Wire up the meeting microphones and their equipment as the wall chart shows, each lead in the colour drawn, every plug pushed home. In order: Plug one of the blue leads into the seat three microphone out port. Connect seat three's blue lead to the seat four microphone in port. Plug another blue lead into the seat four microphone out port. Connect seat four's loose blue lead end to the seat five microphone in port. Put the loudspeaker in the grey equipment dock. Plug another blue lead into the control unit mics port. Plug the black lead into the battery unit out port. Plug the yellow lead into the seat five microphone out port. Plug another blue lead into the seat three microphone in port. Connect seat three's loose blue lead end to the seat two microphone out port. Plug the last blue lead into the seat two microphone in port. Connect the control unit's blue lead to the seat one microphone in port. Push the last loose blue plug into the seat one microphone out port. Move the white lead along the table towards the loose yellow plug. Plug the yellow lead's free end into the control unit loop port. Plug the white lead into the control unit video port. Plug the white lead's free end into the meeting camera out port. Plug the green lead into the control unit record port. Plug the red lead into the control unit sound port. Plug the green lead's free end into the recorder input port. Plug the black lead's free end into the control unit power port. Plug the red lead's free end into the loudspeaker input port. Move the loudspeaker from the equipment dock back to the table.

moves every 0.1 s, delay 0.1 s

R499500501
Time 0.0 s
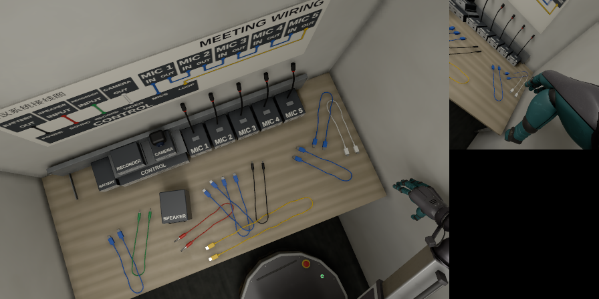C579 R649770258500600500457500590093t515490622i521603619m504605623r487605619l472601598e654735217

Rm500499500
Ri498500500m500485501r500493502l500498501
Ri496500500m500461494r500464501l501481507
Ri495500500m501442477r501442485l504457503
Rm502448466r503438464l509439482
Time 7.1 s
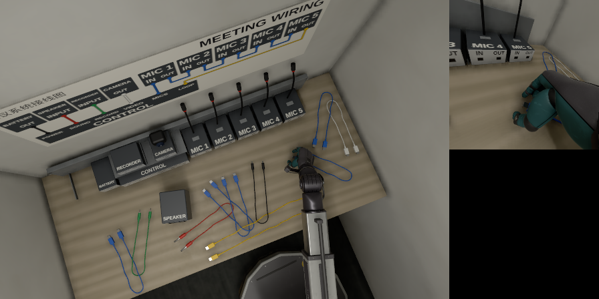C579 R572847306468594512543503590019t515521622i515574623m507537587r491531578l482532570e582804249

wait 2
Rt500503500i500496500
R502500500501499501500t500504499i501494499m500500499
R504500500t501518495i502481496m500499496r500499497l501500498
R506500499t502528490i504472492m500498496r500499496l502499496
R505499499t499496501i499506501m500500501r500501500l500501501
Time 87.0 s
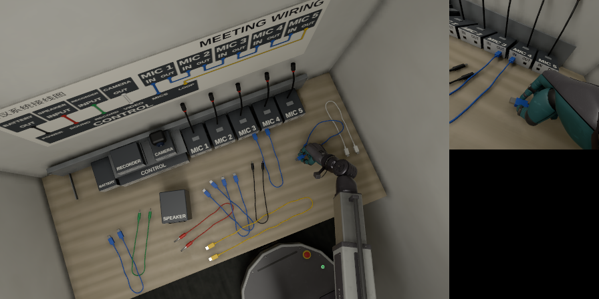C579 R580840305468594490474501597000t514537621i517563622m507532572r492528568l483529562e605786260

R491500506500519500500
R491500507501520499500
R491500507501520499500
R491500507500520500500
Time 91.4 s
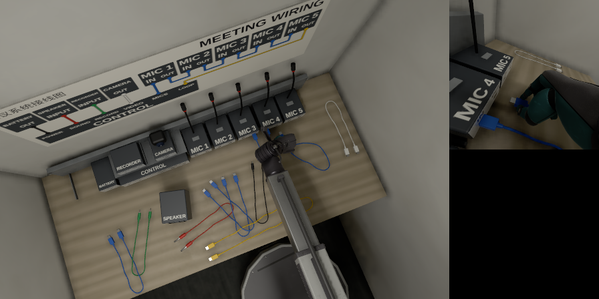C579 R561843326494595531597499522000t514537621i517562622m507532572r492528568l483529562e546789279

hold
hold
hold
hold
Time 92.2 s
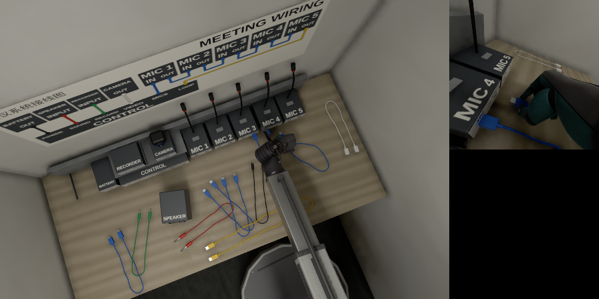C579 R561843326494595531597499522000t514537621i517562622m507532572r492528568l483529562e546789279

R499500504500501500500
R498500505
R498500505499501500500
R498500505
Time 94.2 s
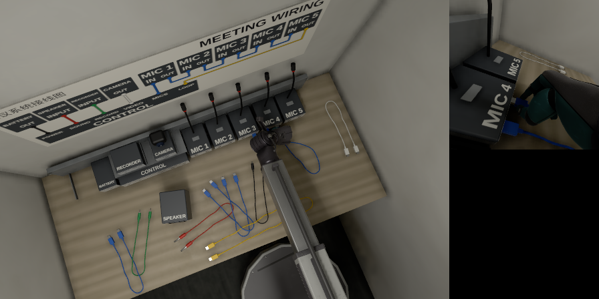C579 R557843335495596529598499519000t514537621i517563622m507532572r492528568l483529562e541789289

R499500504500501500500
R499500504500502500500
R498500505500503500500
R498501506500503500500
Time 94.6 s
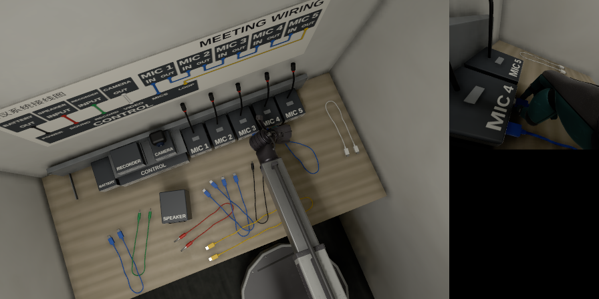C579 R557843336496596529599499517000t513537621i517563622m507532572r492528568l483529562e541789291

R498501506500503501500
R498501507
R497501507500502500500
R497501508
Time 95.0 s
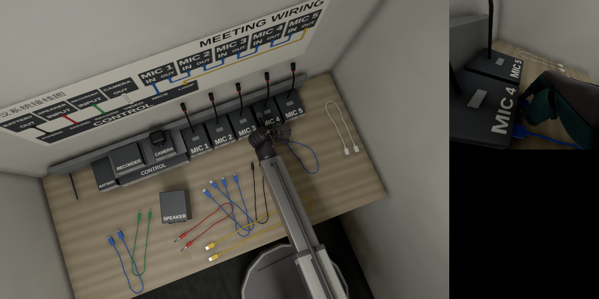C579 R556843338497596529599499513000t511538620i517563622m507532572r492528568l483529562e540789294

R497501507
R497501506
R498501506501500500500
hold
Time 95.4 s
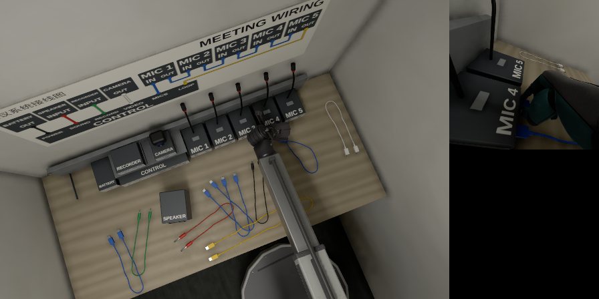C579 R556843338497596529599499512000t509539620i517563622m507532572r492528568l483529562e539790295

hold
R499501503t510522490i503473491r500500497l500500502
R499501502t505510496i502488497r500500499l500500501
R499502501t500499500i499500500r500500501l501500500
Ri498501500r500500501l501500500
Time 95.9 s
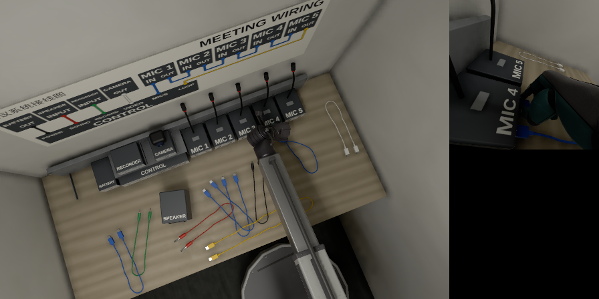C579 R556843338497596529599499512000t509539620i519563623m507532572r492528567l482529562e539790295

R499501501t500499500i499501500
R499500500i500501500
R500494498t501498500i500502500
R500487496t502493500i500506500m500500503r499500501l500501501
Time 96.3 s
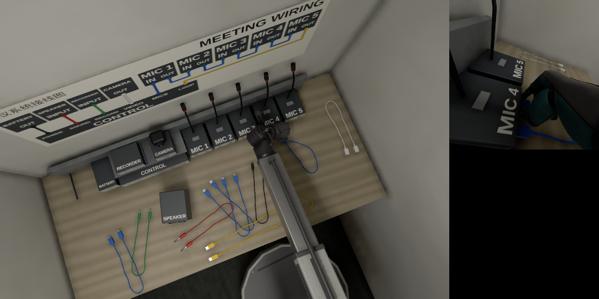C579 R555843339497595530599499512000t508537620i517566623m507532572r493528568l482529562e539789294

R501482494t504490501i499508499m500502506r499500503l500502504
R501482494t505491502i499506500m500501506
R501488497i498502500m500501504r500501503l500503505
Rt503497501i499499500m500500506r500501503l501502505
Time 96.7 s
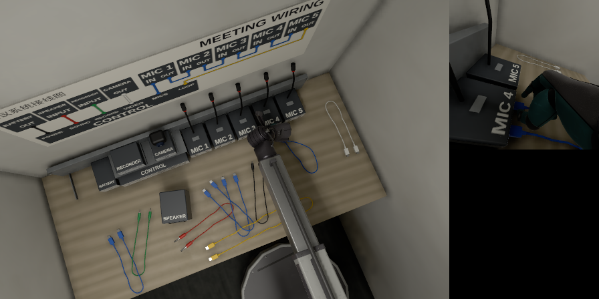C579 R556836336497595530599499512011t512527621i516573623m507533578r492528572l482530565e539783292

R500500500i499497500m500501506r500501503l501502505
R500500500r499501503l501501502
Rm500501503r499501502l500501502
Rm500501502r499501502
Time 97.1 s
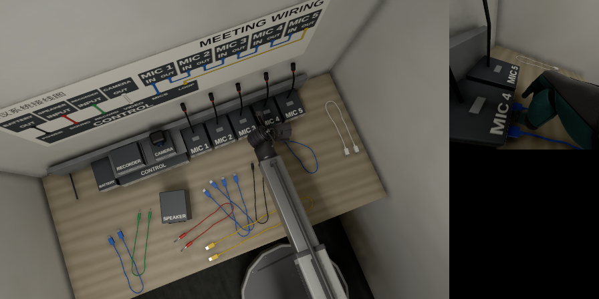C579 R556835336497595530599499512012t514526622i515571623m507534584r491530576l481532569e539783292

Rm500501502
R501500500m500501502l501500501
Rm500501502
Rm500502501
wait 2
R509498493
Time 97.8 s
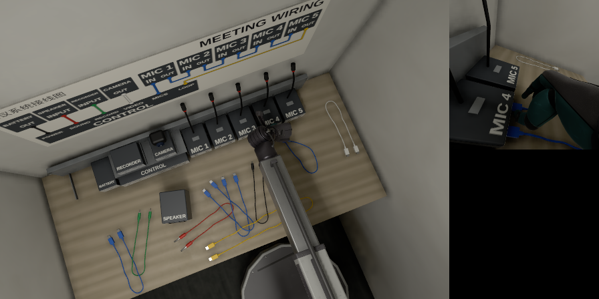C579 R556835336497595530599499512013t514525622i515570623m507537586r491531578l481532571e539783292

R518497485500499500500
R527496478500496501500
R532498475501493502500
R536499471501492502500
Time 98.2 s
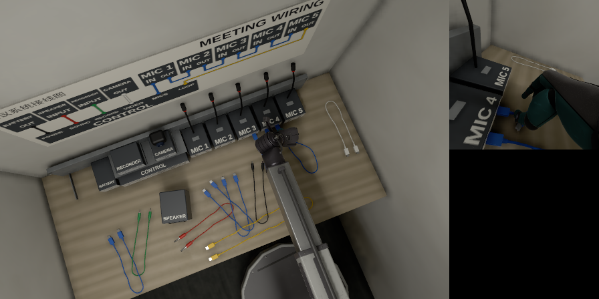C579 R564834330495595530599500516013t514525622i515570623m507537586r491531578l481532571e545782286

R537501470501491501500
R535503472501491501500
R532504475501492501500
R526505479501494501500
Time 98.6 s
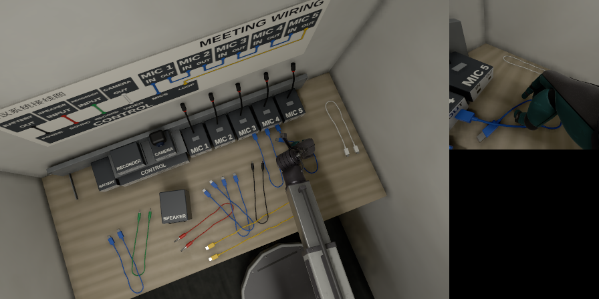C579 R578835318489595530596502528013t514525622i515570623m507537586r491531578l481532571e562781270

R521505482501495501500
R516505488501496501500
R511504492
R506502496500499500500
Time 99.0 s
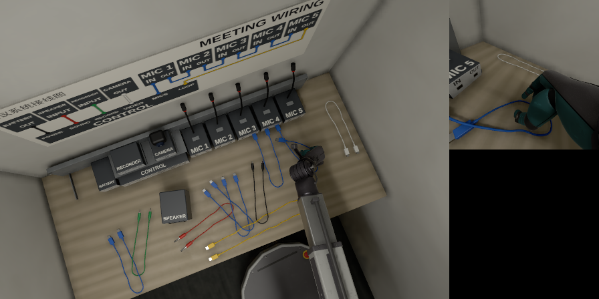C579 R587837311486594531593503535013t514525622i515570623m507537586r491531578l481532571e574783259

hold
hold
hold
hold
R499505499496500498500t500501500
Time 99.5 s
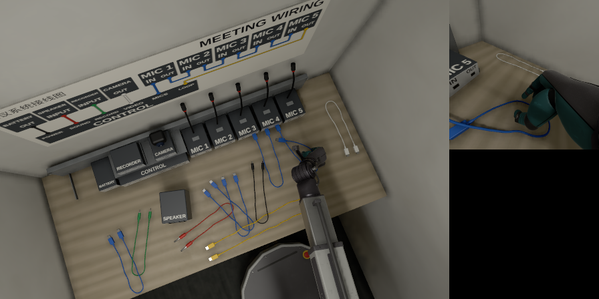C579 R587837310486594531593503536013t514525622i515570623m507537586r491531578l481532571e575783259

R498509497492500495500t500505500i500497500
R497510497491500495500t501508500i501494500
R498507498492500496500t500510500i501491499
R499504499t500504500i501491499
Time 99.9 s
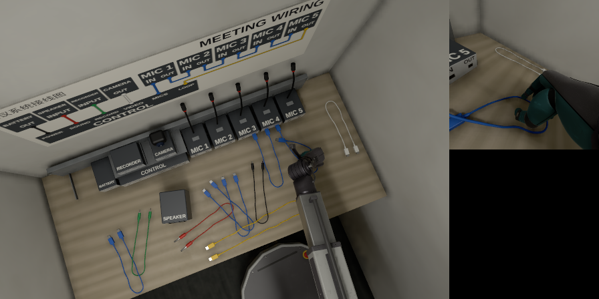C579 R587841309492598520593501536004t515532622i516565623m507537586r491531578l481532571e571785262

Rt500504500i500498500
Rt500503500
Ri500499500
Rt500501499i500497499
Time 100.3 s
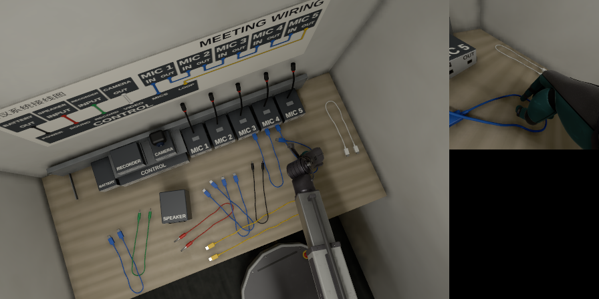C579 R587841309492598519593501536000t515536622i516562622m507537586r491531578l481532571e571785262

Rt501510496i502486497m500499498r500500498l501500498
R500501501t500500501i500499500m499500500r500501500l501500500
R500503501t501505498i501497499m500499500r500500499l501500500
R500505501t499496502i499504501m500500501r500500501
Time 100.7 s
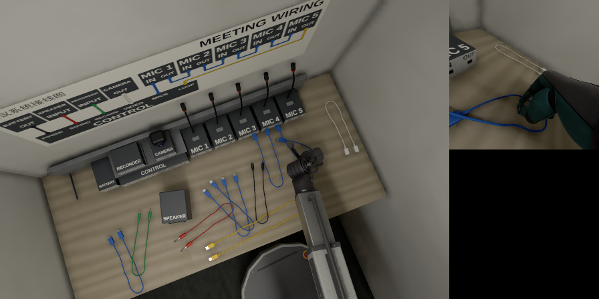C579 R587841309492598519593501536000t515540621i517555621m506536586r491531577l481532570e571785263

R500506501t500498501
R500506501
R500506500t500499500
R500506500
